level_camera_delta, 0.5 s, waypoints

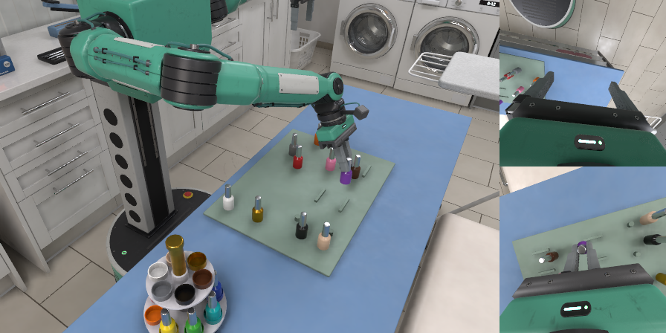R 255 601 785, 35 89 -28, -62 0 -78, 15. L 182 411 1346, 1 100 0, 52 0 85, 110. Base. Camera 721, 0 61 79, 100 -1 0

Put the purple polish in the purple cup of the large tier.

R328497384498570499485 L500500500 B500500500
